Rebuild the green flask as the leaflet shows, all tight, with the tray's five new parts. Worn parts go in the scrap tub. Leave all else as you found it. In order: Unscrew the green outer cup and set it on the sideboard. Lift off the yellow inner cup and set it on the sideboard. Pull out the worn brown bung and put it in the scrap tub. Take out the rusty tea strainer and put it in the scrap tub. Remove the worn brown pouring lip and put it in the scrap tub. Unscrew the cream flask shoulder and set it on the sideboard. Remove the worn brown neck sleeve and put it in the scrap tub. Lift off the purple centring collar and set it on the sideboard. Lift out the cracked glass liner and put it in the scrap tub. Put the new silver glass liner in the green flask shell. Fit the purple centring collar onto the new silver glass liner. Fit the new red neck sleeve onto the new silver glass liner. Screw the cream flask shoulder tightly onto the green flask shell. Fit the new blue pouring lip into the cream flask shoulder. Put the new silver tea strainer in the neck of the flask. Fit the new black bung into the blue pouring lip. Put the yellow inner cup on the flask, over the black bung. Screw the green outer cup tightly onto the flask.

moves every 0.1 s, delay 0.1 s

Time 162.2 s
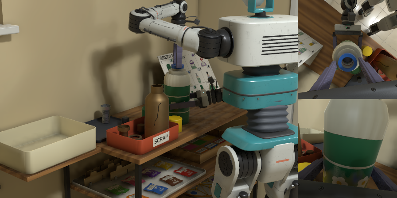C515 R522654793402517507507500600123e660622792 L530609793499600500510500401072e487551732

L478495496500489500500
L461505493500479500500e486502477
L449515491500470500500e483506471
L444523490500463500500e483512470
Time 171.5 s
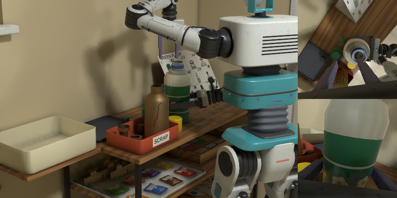C515 R522654793402517507507500600123e660622792 L513602788500600500599500510062e480550719

L451535483e485518468
L455541485500501500500e488519471
L459546486e491519475
L462548487500501501500e494517481
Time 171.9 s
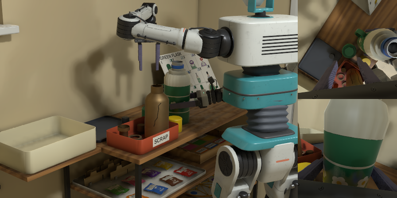C515 R522654793402517507507500600123e660622792 L492618781501600500600499509062e475558706

L465551488500501501500
L467553489
L470554490500501500500
L474556491
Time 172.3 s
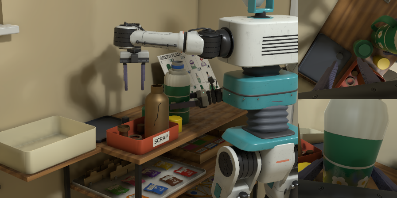C515 R522654793402517507507500600123e660622793 L477641776500600499600500508062e474566701

L480553493
L488544496501500501500
L495529499e501507503
L498512499e500499502
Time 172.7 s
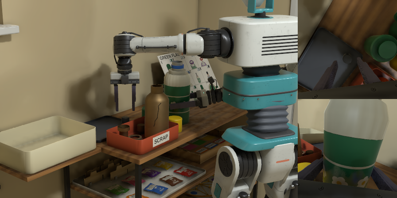C515 R522654793402517507507500600123e660622793 L470660773501600499600499507062e474572701

L500502500e500498501
Le500501500
hold
hold
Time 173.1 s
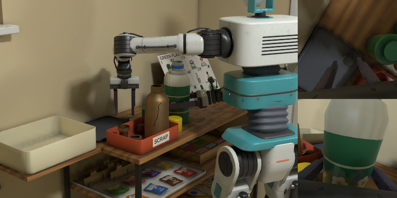C515 R522654793402517507507500600123e660622793 L469663773500600500600500507062e474572702

L501508499500500500491
L502516499
L502516500
L502510501
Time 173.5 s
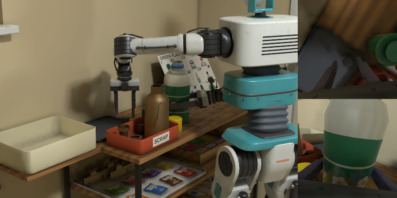C515 R522654793402517507507500600123e660622793 L470668773500600500600500507062e474574703

hold
hold
hold
hold
hold
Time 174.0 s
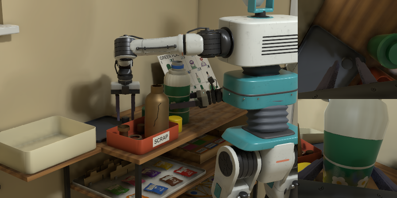C515 R522654793402517507507500600123e660622792 L470669773500600500600500507053e474574703

L500500500500500500460
L500500500500500500460
L500500500500500500460
L500500499500500500460
L500500499500500500490
L500500500500500500490
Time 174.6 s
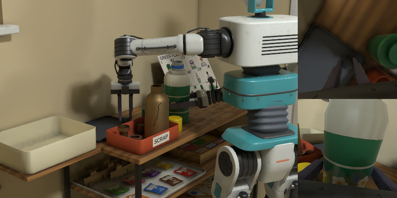C515 R522654793402517507507500600123e660622793 L470669773500600500600500507034e474574703

L500496500500500500490
L501489500
L504475501
L509458503500501500500
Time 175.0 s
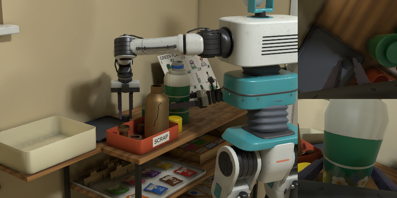C515 R522654793402517507507500600123e660622793 L470666773500600500600500507034e474574702

L517448505
L524445507499501500500e501480502
L529445509499502500500
L533446510
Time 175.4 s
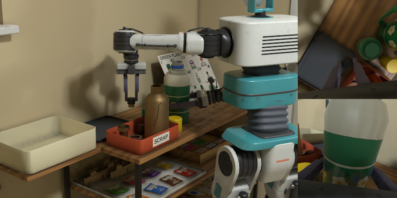C515 R522654793402517507507500600123e660622792 L478644776499600500600501505034e474567701

L534448510
L536448511499502500500
L537449511e507478520
L538451511500502499500e509476522
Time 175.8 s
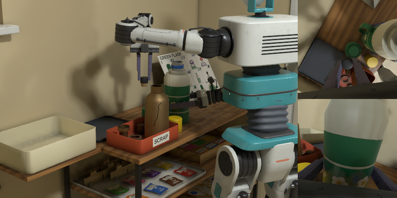C515 R522654793402517507507500600123e660622792 L496618781499600500600501503034e476557709

L539453512500502499500
L542455514
L545460515500501500500
L548467517
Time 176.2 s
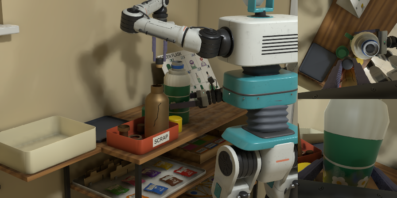C515 R522654793402517507507500600123e660622792 L511601786500600500600500501034e480550717

L544481516500501500500e521483529
L536499513500501499500
L522511509
L509516504
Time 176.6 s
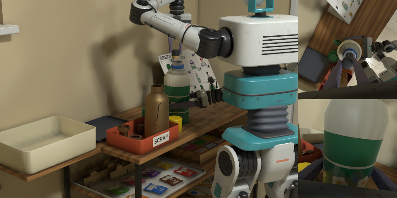C515 R522654793402517507507500600123e660622792 L528595792499600500600501499034e488543730

L502512501
L500506499
hold
hold
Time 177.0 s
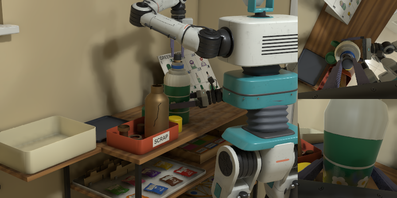C515 R522654793402517507507500600123e660622792 L530600793500600500600500499034e488545731

hold
L499500501
L499501502
L500504501
L501506500
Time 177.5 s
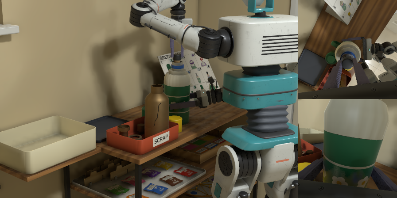C515 R522654793402517507507500600123e660622792 L529600793500600500600500499034e488546732

hold
L500501500
hold
hold
L500504499
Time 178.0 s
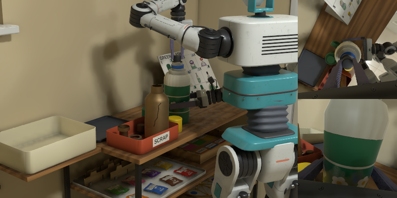C515 R522654793402517507507500600123e660622792 L529601793500600500600500499034e488546732

L501508499
L501508499
L500505500
L500502500
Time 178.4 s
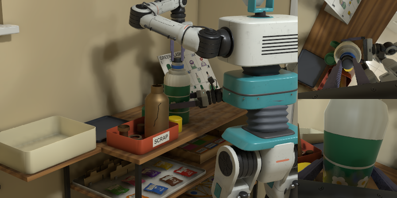C515 R522654793402517507507500600123e660622792 L529604793500600500600500499034e488548732

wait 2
L500500500500500500540
L500500500500500500540
L500500500500500500540
L501500499500500501540
L501500499500500501540
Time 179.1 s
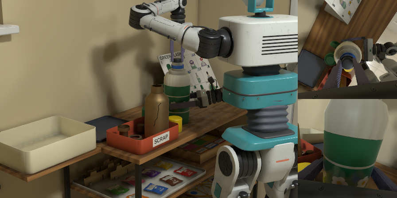C515 R522654793402517507507500600123e660622792 L529605793500600500600500499048e488548732

L500499500500500500527
L500499500
hold
hold
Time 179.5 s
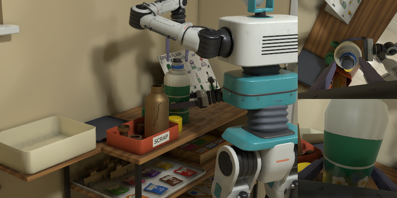C515 R522654793402517507507500600123e660622792 L529605793500600500600500499074e488548732

hold
L500496500
L500489500
L501488494
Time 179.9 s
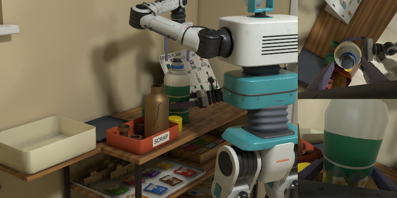C515 R522654793402517507507500600123e660622792 L529603793500600500600500499086e488547732

L501495485
L501511474500501500500e489502483
L501529463
L500543459
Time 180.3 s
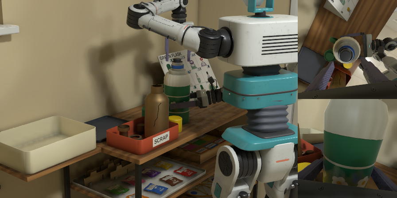C515 R522654793402517507507500600123e660622792 L530607783499600500600501498086e483548724

L497552461
L496556466499501500500
L495559470e488524477
L494560475500501500500e491524480
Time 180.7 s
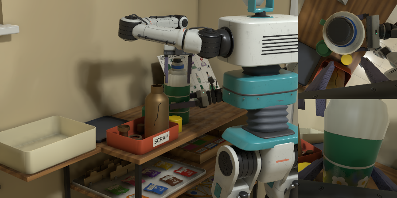C515 R522654793402517507507500600123e660622792 L529628769499600500600501498086e478557716

L494561479e493525484
L495557484500501499500e496523488
L497549490e499520495
L498533495
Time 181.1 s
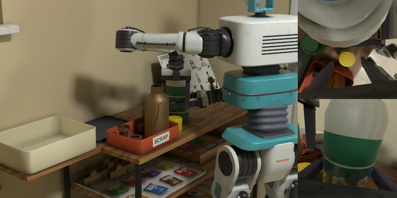C515 R522654793402517507507500600123e660622792 L526654761500600500600500496086e475568709

L499514498
hold
hold
hold
hold
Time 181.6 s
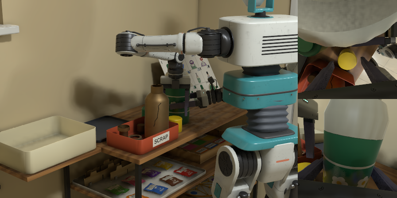C515 R522654793402517507507500600123e660622792 L526660760500600500600500496086e475571709

L500510500500500501500
L500520500
L501519500
L500512500
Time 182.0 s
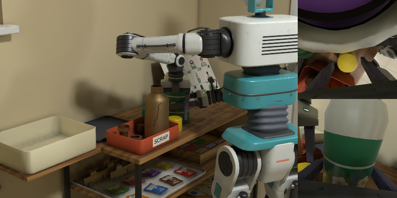C515 R522654793402517507507500600123e660622792 L526666760499600500600500496086e476574710

L500506500501500500500
hold
hold
hold
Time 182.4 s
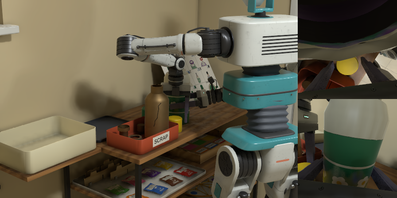C515 R522654793402517507507500600123e660622792 L526667760500600500600500496086e476575710

L500499500500500500460
L500499500500500500460
L500500500500500500460
hold
L500500500500500500460
L500500500500500500490
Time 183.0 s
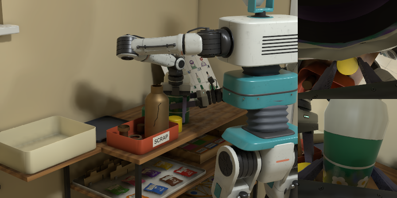C515 R522654793402517507507500600123e660622792 L526667761500600500600500496066e476575710

L500496500500500500490
L500489499500500500490
L500475499500502500500
L499458500500507500500
L497446500500511500500e497476491
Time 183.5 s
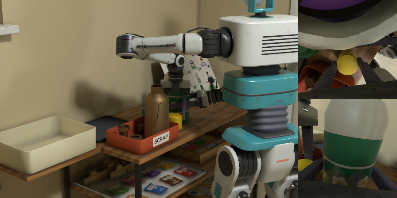C515 R522654793402517507507500600123e660622792 L526662760500600501600500495066e475573709

Re500500500 L495441500499513500500e498473490
L495440500499515500500e499474491
L494440502499517500500
L494439505499518501500
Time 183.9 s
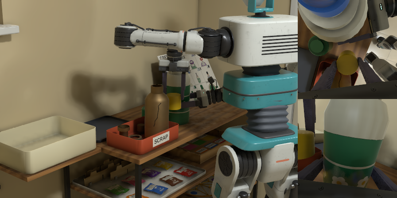C515 R522654793402517507507500600123e660622792 L524634761500600501596500473066e474560703

L495439508499519500500
L496440513499519500500
L497442518500519500500e508476515
L501445525500518501500e512474524
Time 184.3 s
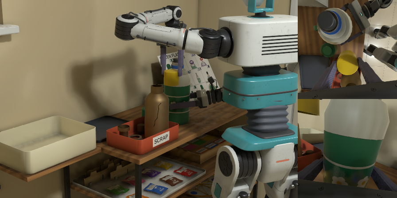C515 R522654793402517507507500600123e660622792 L521611764500600500587500450066e476553705

L505449532500517501500e516475532
L510459540500516500500
L516472547500515500500
L518489545501512501500e526481536
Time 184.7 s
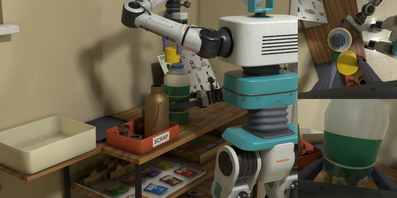C515 R522654793402517507507500600123e660622792 L524588780500600500569499428066e485541723

L516505536501509501500e520488525
L510516522502505500500e509501515
L504522509e499508504
L500522502
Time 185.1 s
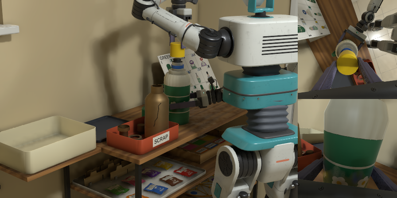C515 R522654793402517507507500600123e660622792 L530590793500600500560500420066e490540731

L500518500
L501512499
L500505500
hold
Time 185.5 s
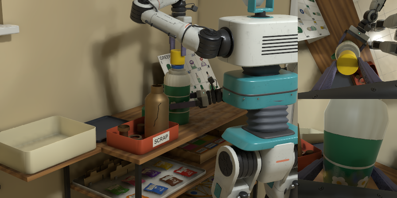C515 R522654793402517507507500600123e660622792 L530597793500600501560501420066e489542731

hold
hold
L501501499
L501502499
L500504499
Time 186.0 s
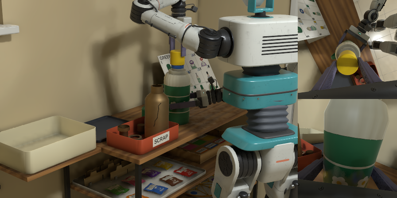C515 R522654793402517507507500600123e660622792 L530598793500600501560501420066e489542731

L500506500499500500500
L500504500
hold
hold
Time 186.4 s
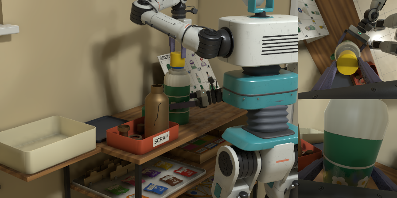C515 R522654793402517507507500600123e660622792 L530599793500600500560500420066e489543731

hold
L501507500501500500500
L501514500
L500513500
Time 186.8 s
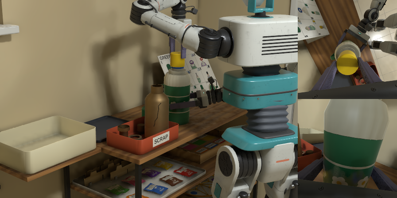C515 R522654793402517507507500600123e660622792 L530600793500600500560501420066e489544731

L500508500
L500504499
hold
hold
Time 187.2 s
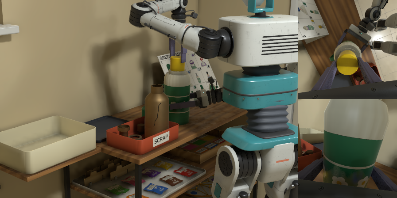C515 R522654793402517507507500600123e660622792 L530604793500600501560501420066e488546731

hold
L500501500500500500540
L500501500500500500540
L500501500500500500540
L501501500500500500540
L501501500500500500531
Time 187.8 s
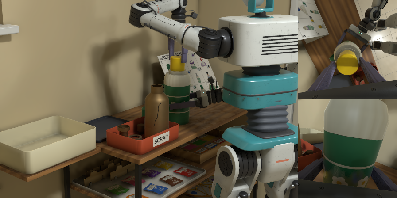C515 R522654793402517507507500600123e660622792 L530605793500600501560501420087e488546731

hold
hold
hold
L500493500
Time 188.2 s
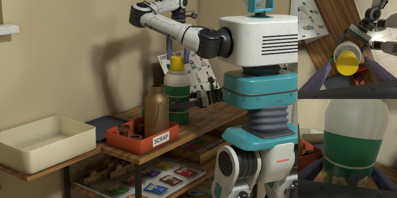C515 R522654793402517507507500600123e660622792 L530605793500600501560500420107e488546731

L500483499
L496481496
L489489491500501500500
L479505487e488502481
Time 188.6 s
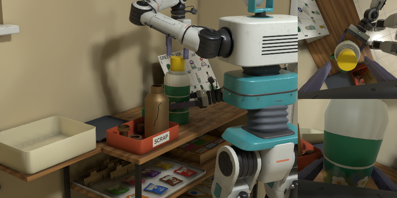C515 R522654793402517507507500600123e660622792 L529599792500600501560501420107e488544730

L469524484500501500500
L465538485
L466547488499501500500
L469552490499502501500
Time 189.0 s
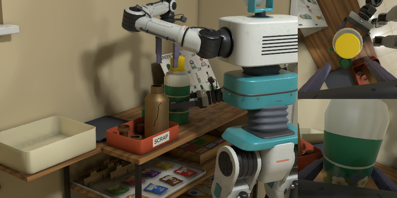C515 R522654793402517507507500600123e661622792 L514614786500600500559500419107e480552718

L473554492500502501500e490523484
L475555493e492520485
L478556494500501500500e495520491
L483552495500502500500
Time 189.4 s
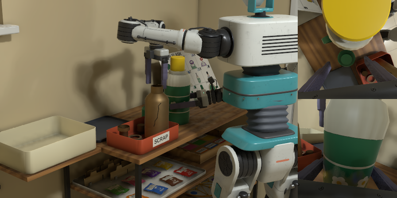C515 R522654793402517507507500600123e661622792 L504635783500600500557500418107e477559714

L489543497
L494529499
L498513500
hold
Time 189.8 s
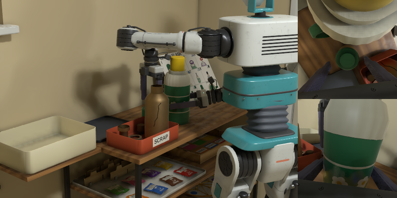C515 R522654793402517507507500600123e661622792 L499651782500600500556500417107e476567712

hold
hold
hold
L501510499
L501520499
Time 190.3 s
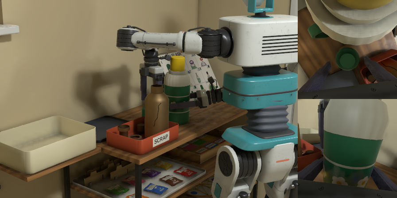C515 R522654793402517507507500600123e660622792 L499651782500600500556500417107e476567712

L501523500
L500520501
L500515500
L500510500
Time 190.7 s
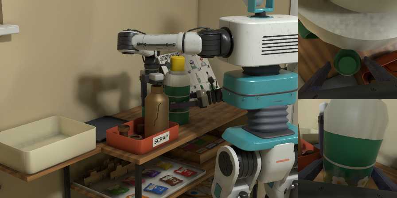C515 R522654793402517507507500600123e660622792 L500660782500600500556500417107e477571714

L500505500
hold
hold
hold
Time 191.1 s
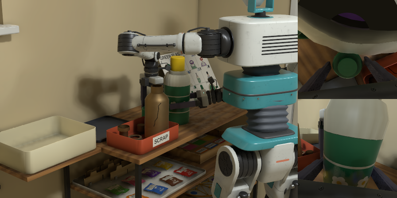C515 R522654793402517507507500600123e660622792 L500663782500600500556500417107e477572714

L500499500500500500460
L500499500500500500460
L500499500500500500460
hold
L500500499500500500460
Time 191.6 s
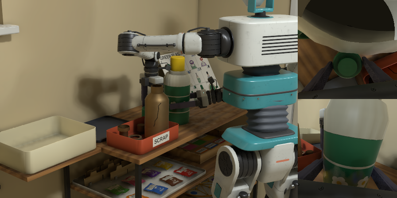C515 R522654793402517507507500600123e660622792 L500663782500600500556500417088e477572714

L500500500500500500490
L501496500500500500490e500495501
L501489500500500500490
L500474498500493500500
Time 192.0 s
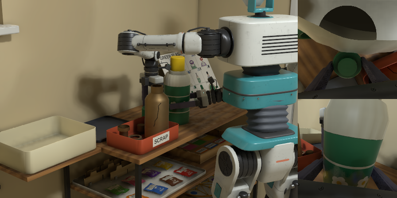C515 R522654793402517507507500600123e661622792 L500662782500600500556500417087e477571714

L499456496500479500500
L499444493500467500500
L499439489500459500500e497476484
L499439487499454500500
